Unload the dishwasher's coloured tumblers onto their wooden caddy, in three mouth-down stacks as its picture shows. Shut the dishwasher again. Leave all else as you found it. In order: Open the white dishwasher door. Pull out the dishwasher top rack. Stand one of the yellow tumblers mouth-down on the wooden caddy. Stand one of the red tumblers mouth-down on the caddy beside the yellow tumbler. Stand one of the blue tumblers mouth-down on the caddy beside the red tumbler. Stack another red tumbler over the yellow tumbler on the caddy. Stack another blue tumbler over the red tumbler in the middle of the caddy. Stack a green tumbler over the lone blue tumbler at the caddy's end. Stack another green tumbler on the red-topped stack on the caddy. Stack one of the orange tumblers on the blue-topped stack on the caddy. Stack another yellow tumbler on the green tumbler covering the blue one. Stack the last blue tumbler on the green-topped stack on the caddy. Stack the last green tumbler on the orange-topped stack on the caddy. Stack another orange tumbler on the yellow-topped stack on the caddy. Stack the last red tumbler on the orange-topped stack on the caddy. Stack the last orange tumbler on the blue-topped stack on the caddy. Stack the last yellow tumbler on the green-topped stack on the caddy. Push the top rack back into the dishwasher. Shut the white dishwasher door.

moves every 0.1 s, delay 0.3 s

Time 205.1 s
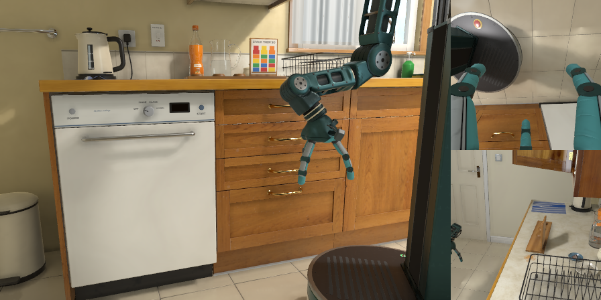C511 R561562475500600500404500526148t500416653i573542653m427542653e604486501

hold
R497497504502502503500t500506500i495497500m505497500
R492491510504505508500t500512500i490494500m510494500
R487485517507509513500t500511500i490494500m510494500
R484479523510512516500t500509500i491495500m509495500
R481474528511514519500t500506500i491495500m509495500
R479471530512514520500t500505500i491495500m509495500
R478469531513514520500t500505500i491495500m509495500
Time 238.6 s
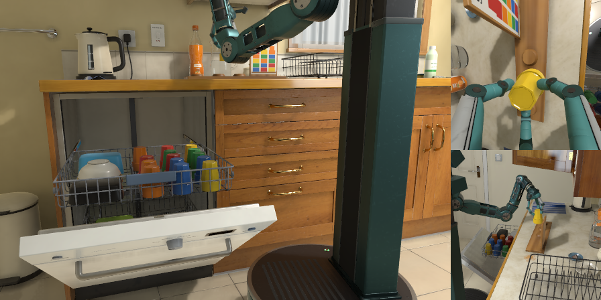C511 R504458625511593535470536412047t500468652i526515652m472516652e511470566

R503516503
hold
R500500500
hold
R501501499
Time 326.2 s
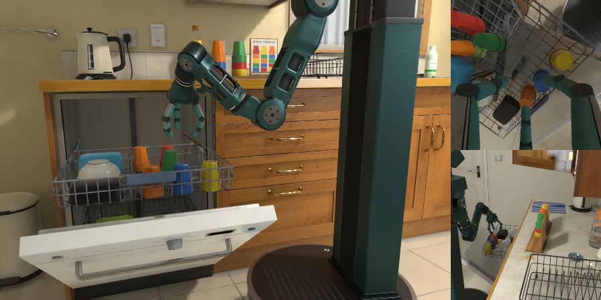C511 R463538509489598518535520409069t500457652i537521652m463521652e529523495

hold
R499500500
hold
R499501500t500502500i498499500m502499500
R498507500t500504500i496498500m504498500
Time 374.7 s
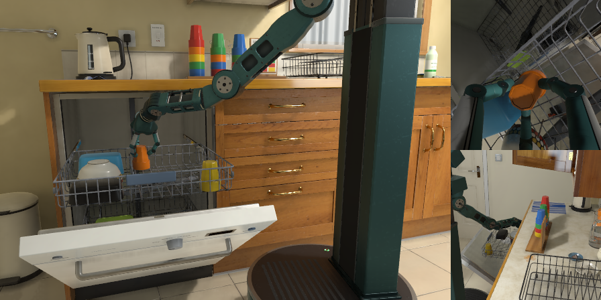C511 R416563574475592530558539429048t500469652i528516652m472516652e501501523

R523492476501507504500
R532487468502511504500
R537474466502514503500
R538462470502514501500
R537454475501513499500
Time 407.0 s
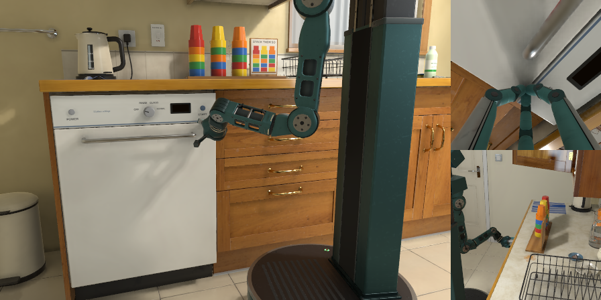C511 R481539582472500596487401496000t500492652i507504652m494504652e556529504

R499500505
Rt500511495i487493492m513493492
Rt500522487i474485480m526485480
Rt500530479i465480467m535480467
Rt500527481i466480468m533481469
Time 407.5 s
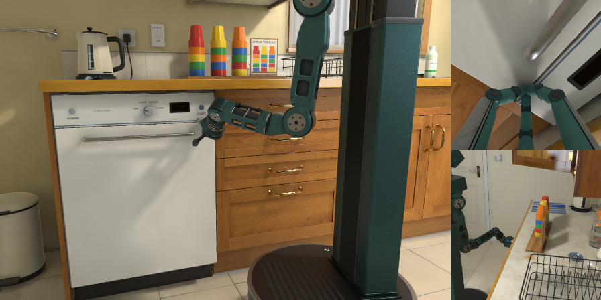C511 R480539587471500596486401496000t500492652i507504652m493504652e554529505

R502498495t500520486i474485477m526485477
R506495482t500492499i501501496m499501496
R511494467t500466502i529517502m471517502
R514492458t500460502i532518502m468518502
R515492457i532518503m468518503
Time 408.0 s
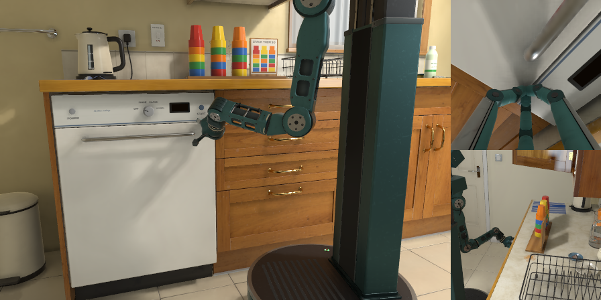C511 R480539586471500596486401496000t500494651i505503651m495503651e554529505

R514493460t500485499
R511494467
R508496475t500498500
R505497485
hold
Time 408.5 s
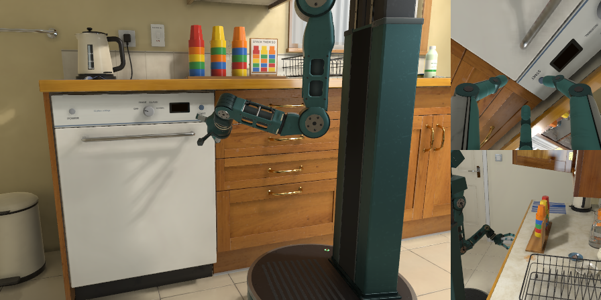C511 R486535566471501596486401496074t500454653i539522653m462522653e564529502

hold
hold
R500500500
hold
hold
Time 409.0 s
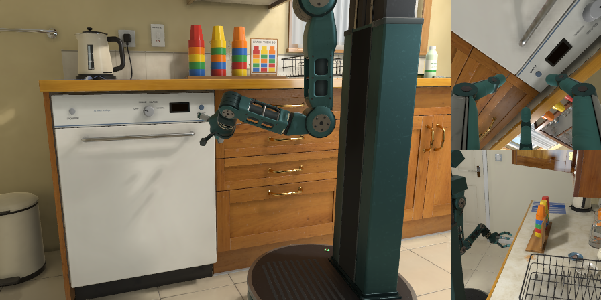C511 R488534559472500596486401496079t500451653i541524653m459524653e567529502

hold
hold
hold
hold
hold
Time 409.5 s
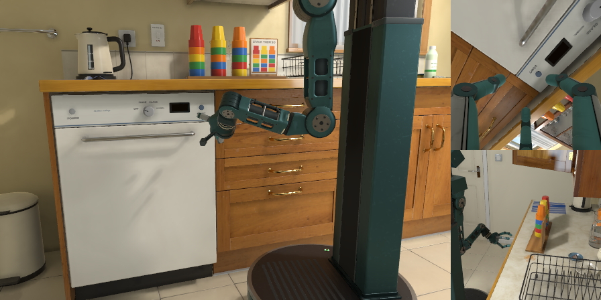C511 R488534559472500596487401496079t500451653i541524653m459524653e567529502

hold
hold
hold
hold
hold
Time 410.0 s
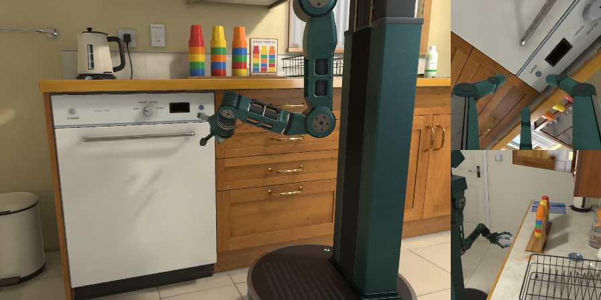C511 R488534559472500596487401496079t500451653i541524653m459524653e567529502

done
